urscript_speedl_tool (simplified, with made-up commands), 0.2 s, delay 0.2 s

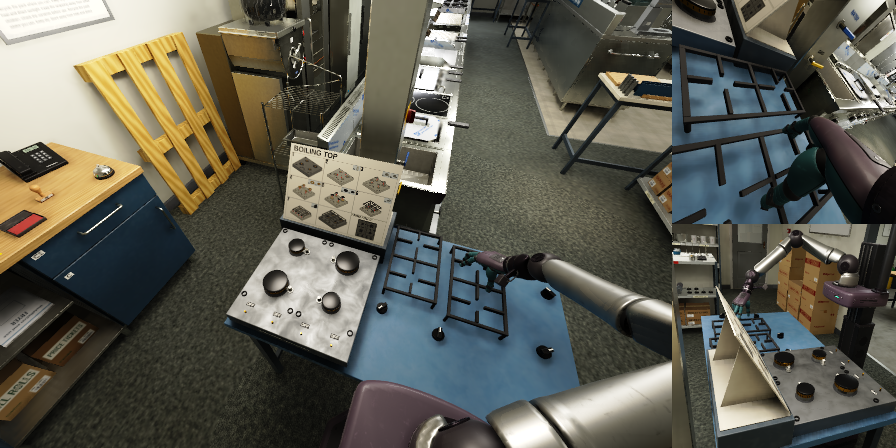R 478 780 454, 0 100 0, -42 0 91, 96, tips 15 -9 124, 24 103 125, 6 104 126, -10 40 66, -21 39 60. Base. Camera 886, 0 75 66, 100 0 0

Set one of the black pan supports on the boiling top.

speedl(in_tool([-0.001, -0.004, 0.008, 0.00, 0.00, 0.00]), a=5)
rq_move(1)
set_thumb([0.000, 0.000, 0.000])
set_index([0.000, 0.000, 0.000])
set_middle([0.000, 0.000, 0.000])
set_ring([0.000, 0.000, 0.000])
set_little([0.000, 0.000, 0.000])
set_base([0.000, 0.000, 0.00])
